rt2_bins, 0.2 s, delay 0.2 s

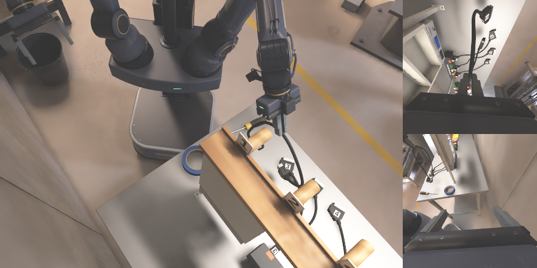R 322 -286 1176, 55 56 -62, 67 -74 -7, 110. L 482 397 1170, 42 30 -85, -66 75 -6, 8. Base. Camera 893 185 1989, -41 0 -91, -12 99 5

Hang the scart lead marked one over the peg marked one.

0 128 128 128 128 128 128 0 130 121 163 127 127 121 255 128 128 128
